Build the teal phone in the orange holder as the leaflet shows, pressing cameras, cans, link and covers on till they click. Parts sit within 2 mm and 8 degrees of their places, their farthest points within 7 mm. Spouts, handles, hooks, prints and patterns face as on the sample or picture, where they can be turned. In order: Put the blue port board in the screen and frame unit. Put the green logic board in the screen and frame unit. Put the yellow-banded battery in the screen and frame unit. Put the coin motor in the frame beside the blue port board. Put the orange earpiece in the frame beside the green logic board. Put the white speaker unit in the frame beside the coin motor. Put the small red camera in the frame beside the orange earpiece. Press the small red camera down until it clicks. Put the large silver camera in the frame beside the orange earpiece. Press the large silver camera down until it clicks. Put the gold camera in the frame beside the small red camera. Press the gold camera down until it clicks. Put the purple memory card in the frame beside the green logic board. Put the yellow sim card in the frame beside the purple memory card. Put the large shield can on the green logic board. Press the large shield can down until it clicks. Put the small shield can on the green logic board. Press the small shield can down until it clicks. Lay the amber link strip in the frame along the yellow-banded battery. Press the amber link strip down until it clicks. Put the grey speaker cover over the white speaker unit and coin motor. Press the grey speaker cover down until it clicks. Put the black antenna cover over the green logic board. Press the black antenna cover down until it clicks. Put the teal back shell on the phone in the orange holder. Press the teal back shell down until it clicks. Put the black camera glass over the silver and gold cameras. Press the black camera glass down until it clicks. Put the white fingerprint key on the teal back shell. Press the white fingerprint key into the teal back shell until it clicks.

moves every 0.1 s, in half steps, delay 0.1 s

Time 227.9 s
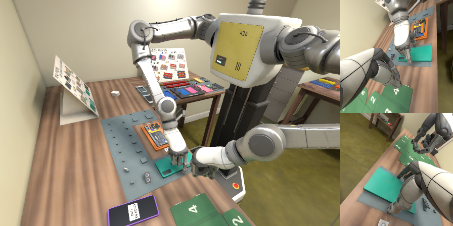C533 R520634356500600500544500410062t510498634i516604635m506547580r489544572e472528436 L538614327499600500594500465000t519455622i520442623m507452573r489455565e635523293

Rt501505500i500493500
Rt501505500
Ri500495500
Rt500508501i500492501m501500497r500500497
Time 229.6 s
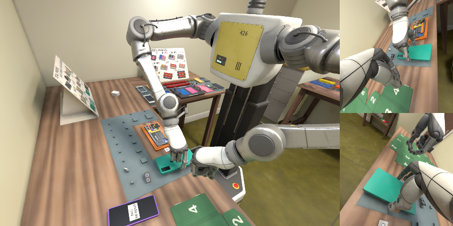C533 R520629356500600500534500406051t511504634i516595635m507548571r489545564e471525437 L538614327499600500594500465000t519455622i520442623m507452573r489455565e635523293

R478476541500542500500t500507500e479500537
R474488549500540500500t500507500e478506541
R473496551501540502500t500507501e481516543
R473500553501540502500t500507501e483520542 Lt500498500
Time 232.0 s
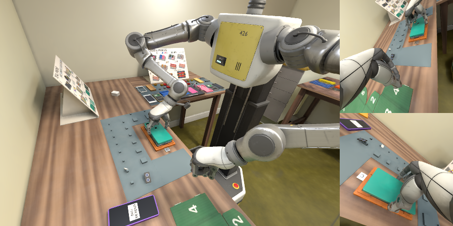C533 R497627397500600500411500454051t511504634i517595635m507548571r489545564e462543467 L538614327499600500594500465000t519456622i520442623m507452573r489455565e635523293

R496506499499500498500t499508500
R498508501t499508500e499496498
R499506502t499507500e501498496
R501504502t499507500
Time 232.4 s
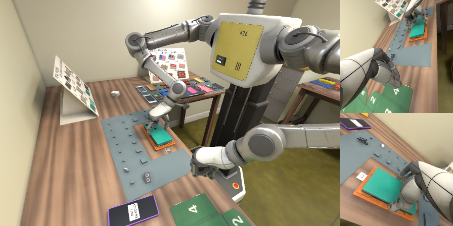C533 R496629397501600500411501454051t511504634i517595635m507548571r489545564e462543467 L538614327499600500594500465000t519456622i520442623m507452573r489455565e635523293

R501504502t499507500
R501502502t499508500 Lt500498499
Rt499508500
R501500502t499508500
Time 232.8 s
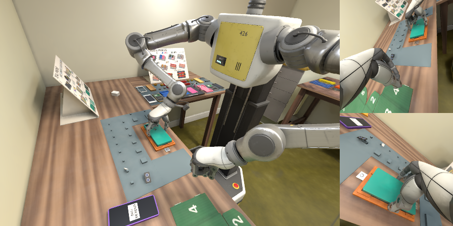C533 R496630397501600500411501454051t511504634i517595635m507548571r489545564e462543467 L538614327499600500594500465000t519456622i520442623m507452573r489455565e635523293

Rt499508500
Rt499508500
Rt499508501
Rt499506500i500495500
Rt500502500i500498500
Rt500500499i500500501
Rt500499500i500501501
hold
Rt500499500i500501500
Rt499497500i500503500
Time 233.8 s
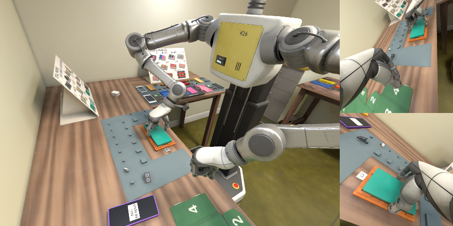C533 R496630397500600500411501454054t511502633i517596636m507548571r489545564e463544467 L538614327499600500594500465000t519456622i520442623m507452573r489455565e635523293

Rt499496500i500504500
Rt499497500i500505500m500500502r500500502
Rt500501500i500503500m500499505r500499504
R501498502i500501500m500500506r500499505
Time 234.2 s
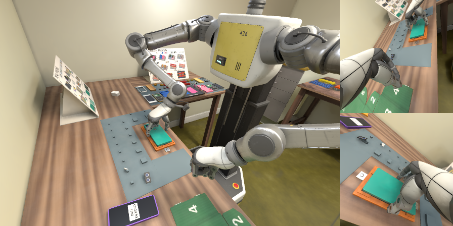C533 R496630397501600500411501454059t510499633i517600636m507548571r489545564e463544467 L538614327499600500594500465000t519456622i520442623m507452573r489455565e635523293

R501492502m500499506r500499505
R501486502m500500504
R501480502
R499476502r500500501
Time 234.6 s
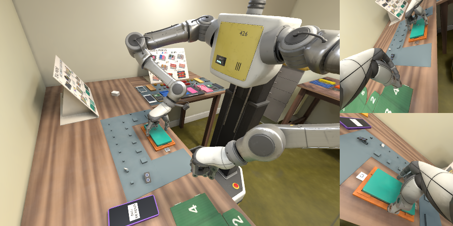C533 R496629397501600500411501454058t510500633i516601636m507547579r489543570e462543467 L538614327499600500594500465000t519456622i520442623m507452573r489455565e635523293

hold
R501492504
hold
R501498502
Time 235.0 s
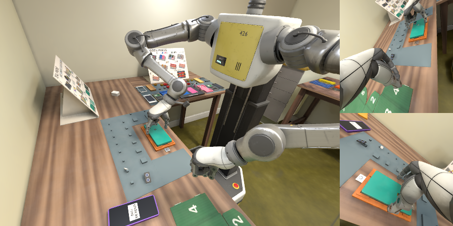C533 R496626397501600500411501454058t510500633i516601636m507547580r489543571e462541467 L538614327499600500594500465000t519456622i520442623m507452573r489455565e635523293

Rt501504501i500499500
R501502502t501507500i500495500
R501504504t502510497i500492499
R501504504t503511493i500490495
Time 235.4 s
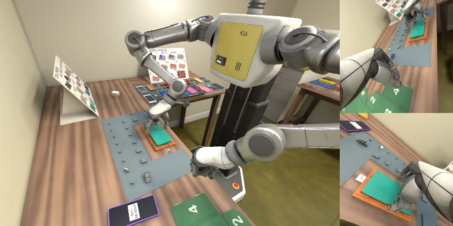C533 R496626397501600500411501454051t511505634i517598636m507547580r489543571e462541467 L538614327499600500594500465000t519456622i520442623m507452573r489455565e635523293

R501504504t503510490i500490492
R501506504t501504495i500496495
R501506504t501503496i500496495
R501506504t500500501i500499500
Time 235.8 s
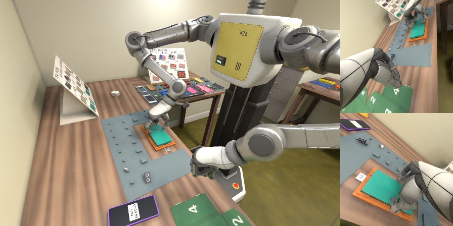C533 R496627397500600500411501454034t514517625i517587629m507547580r489543571e462542467 L538614327499600500594500465000t519456622i520442623m507452573r489455565e635523293

R501504504t500504501i500495500m500500499r500500499
R501504504t500500499i500498498m500500501r499500500
R501504504t500500501i500498499m500500501r499500500e501500498
R501506504t500504500i501496498m500500498r500500498e501498496
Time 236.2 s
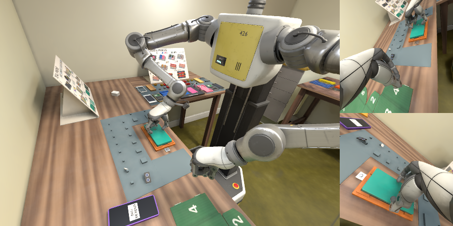C533 R496629398501600500411501454031t514518625i517583627m507547580r489543571e462543468 L538614327499600500594500465000t519456622i520442623m507452573r489455565e635523293

R501506504t500500498i499500498m499500500r501500500
R503508503t500502499i500498499m500500499
R501510504t500506499i500495499m500500498r500501498
R501512504t500509499i501492498m501500496r500500497
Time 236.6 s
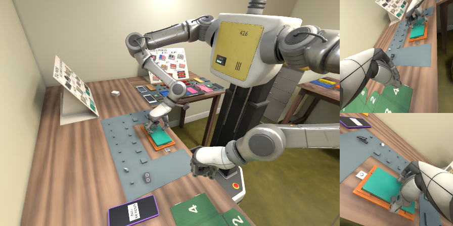C533 R497630398500600500411500454029t514519624i516581624m506547579r490543570e462543467 L538614327499600500594501465000t519456622i520442623m507452573r489455565e635523293

R501516504t500508499i501493498r500500497
R501518504t500505499i500497499m500500497r500500497
R499520502t500502500i500502501m500500497r500500497
R499522504t499501501i499504502m500500497r500500497
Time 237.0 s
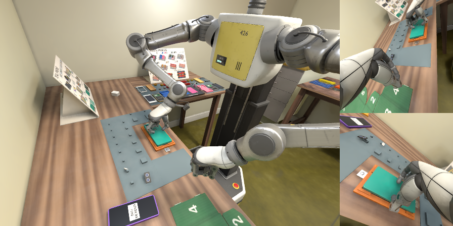C533 R497630398501600500411501454024t515521622i517575622m507547575r489544566e463544468 L538614327499600500594501465000t519456622i520442623m507452573r489455565e635523292

R499524504t499500501i499505502m500500497r500501498
Rm500500499
Rt499499502i499506503m500500501r500501501
Rm500500503r500500502
Ri499507503m500500503r500499503
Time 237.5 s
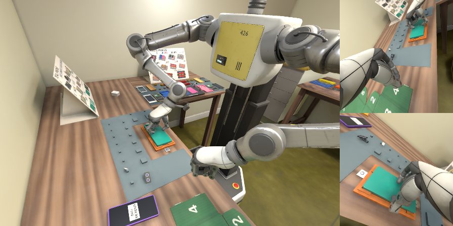C533 R497631398501600500411500454025t515520620i518575621m507547572r489545564e463545468 L538614327499600500594501465000t519456622i520442623m507452573r489455565e635524292

R499518504m500500503 L496500501502498499500
R499498502r500499502 L480504503506490500500t500501500i500499500m500500502r500501502
R496478501m500500502r500500502e495478495 L460510505513478503500t499508501i499492501m499501504r500501504
R487464506501488502500 L436518510522466504500t498512500i499488500m499500506r500501506
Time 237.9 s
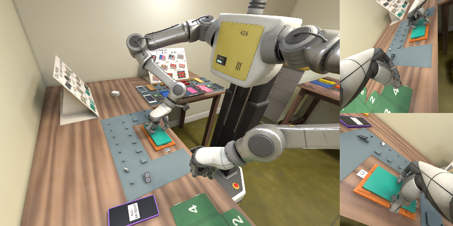C533 R497630398501600500411501454025t515521622i517577622m507547576r489544567e463545468 L536614327499600502595501468000t519456622i520442623m507453574r489456565e634525292

R478460519501474502500t500500499i500501500m500500504r500500504 L420522512529456506500t498511500i498489500m499500505
R457474539500460500500t500498500i500502500 L409526515534450509500i499494500
R448488546500460500500e481442586 L421524514527458509500m500500501
R467496530500476500500 L457514510514476504500
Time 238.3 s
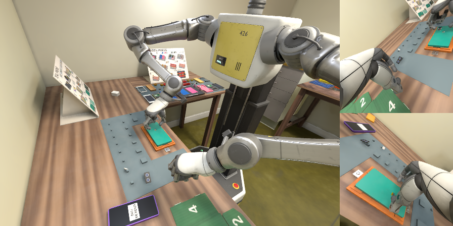C533 R493625400500600501417500444029t515520622i517582624m507547579r489544570e459535476 L523618329494598517599507493009t517467622i518431623m506453579r489457571e628542294

hold
hold
R482498517500484500500 L478506504509488502500t500499500
R458498537500470500500 L452514507518474503500
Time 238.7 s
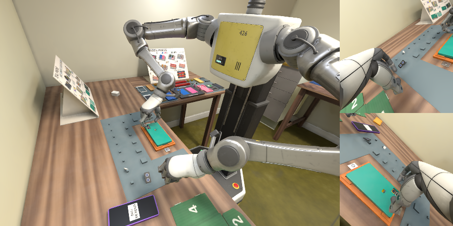C533 R487624405500600501427500432031t514518623i517584624m507547580r489544572e458530482 L514621331489596525599509509011t517468622i518430624m506453580r489457571e627550296

R443500549498462499500e499456585 L439518511521468507500
R441500548498460499500 L439520513521468507500
R432498554498452499500 L443516510521468507500
R418498564500442500500 L446514509520468505500
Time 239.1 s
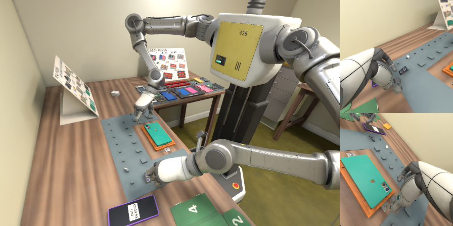C533 R477624413500600500445500416031t514518623i517584624m507547580r489544572e457522498 L503625332480591536595510529010t517468622i518430624m506453580r489457571e622564301

R413498574500438500500 L464516506516474504500
R416498571499440498500 L483518505509482504500
R433498556499452498500 L496514501
R455498540500468500500
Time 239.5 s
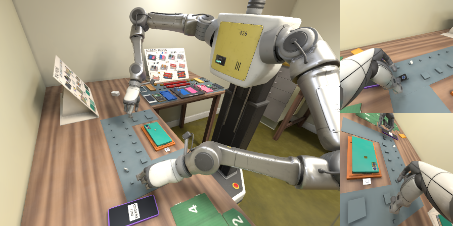C533 R462624424499600500480500402031t514518623i517584624m507547580r489544572e461515516 L495627334471586542589508546010t517468622i518430624m506453580r489457571e619577309

R476498519500484500500
hold
hold
R501498502500500500500
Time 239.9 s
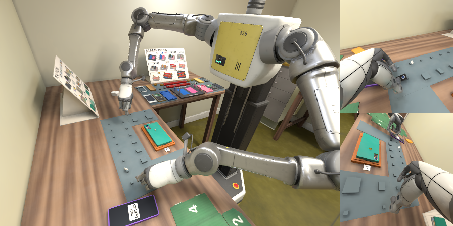C533 R454624431500600500500500400031t514518623i517584624m507547580r489544572e462515520 L494629334470586542587508548010t517468622i518430624m506453580r489457571e619578309

L501498502
hold
R502500499
hold
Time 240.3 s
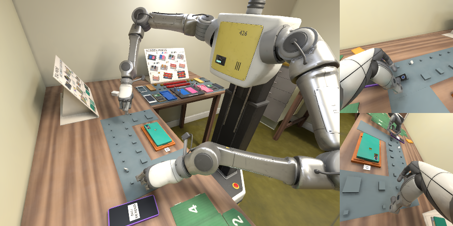C533 R454624431500600500500500400031t514518623i517584624m507547580r489544572e462515520 L494629334470586541587508548010t517468622i518430624m506453580r489457571e619579310

R503498497 L504498499
R503498497 L503498497
hold
hold
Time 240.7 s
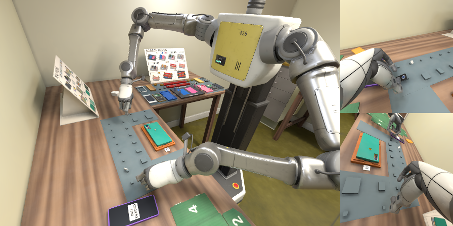C533 R454624431500600500500500400031t514518623i517584624m507547580r489544572e462515519 L494629334470586541587508548010t517468622i518430624m506453580r489457571e619578309

hold
L498510507
L494520514
L492522517
L494516514501500502500
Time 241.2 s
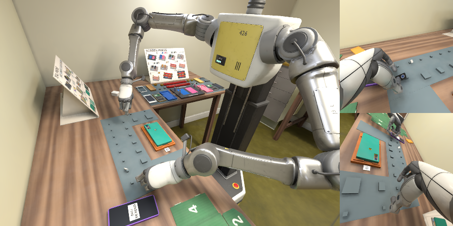C533 R454624431500600500500500400031t514518623i517584624m507547580r489544572e462516519 L494631335470586542587508548010t517468622i518430624m506453580r489457571e618580311

L496512509
L497508505
L499504502
L501500502
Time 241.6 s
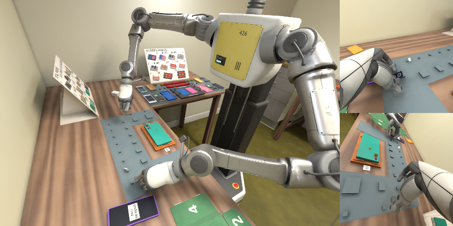C533 R454624431500600500500500400031t514518623i517584624m507547580r489544572e462516519 L492634337469585542587508548010t517468622i518430624m506453580r489457571e617583313

hold
hold
Lt500497500i500502500
Lt500496500i500504500
Lt500496500
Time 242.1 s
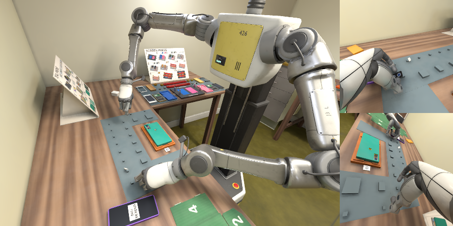C533 R454624431500600500500500400031t514518623i517584624m507547580r489544572e462516519 L492634337469585542587508548010t517467622i518430624m506453580r489457571e617583313

Lt500496500i500504500
Lt501496500i501504500
Li501504500
Lt500499500i500502499r500500499
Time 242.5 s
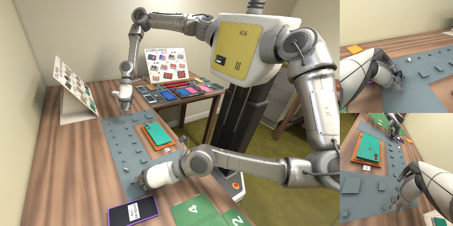C533 R454624431500600500500500400031t514518623i517584624m507547580r489544572e462516519 L492634337469585542587508548004t517463622i519433625m507453580r489457571e617583313

Lt500499499i500502498m500500498r500500498
Lm500500497r500500497
hold
hold
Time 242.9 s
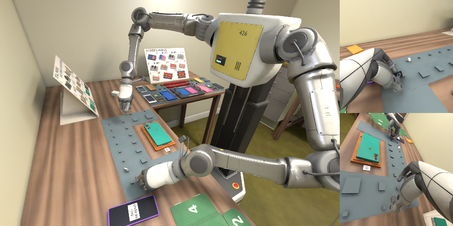C533 R454624431500600500500500400031t514518623i517584624m507547580r489544572e462516519 L492634337469585542587508548004t517464622i519434624m507453577r489457568e617583313

L504490499
L504480499
L502468501498498499500
L499460513495498495500
L495462547492498492500e471500500
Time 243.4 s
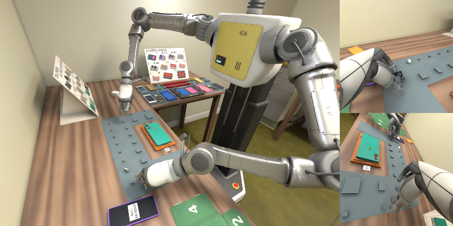C533 R454624431500600500500500400031t514518623i517584624m507547580r489544572e462516519 L492631337469586541587508548004t517464622i519434624m507453577r489457568e617582312

L492474581491496490500e455520519
L488486605489494491500e444540537
L486494612489494489500
L486498614487496489500
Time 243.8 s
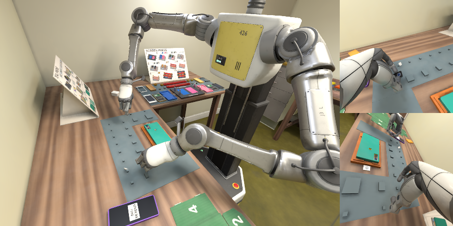C533 R454624431500600500500500400031t514518623i517584624m507547580r489544572e462516519 L491625350473590534586506551004t517464622i519434624m507453577r489457568e610586316

L486498614487496489500
L488498613487496489500e417534567
L488496613489494489500e412528570
L486496614489494489500e409524577
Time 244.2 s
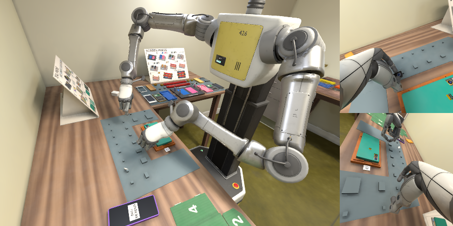C533 R454624431500600500500500400031t514518623i517584624m507547580r489544572e462515519 L488626371479594526585505553004t517464622i519434624m507453577r489457568e595595328

L486498612489496489500e412520585
L488498605489496489500e420512585
L490500596489496491500e428508583
L494504574492496492500e447504565
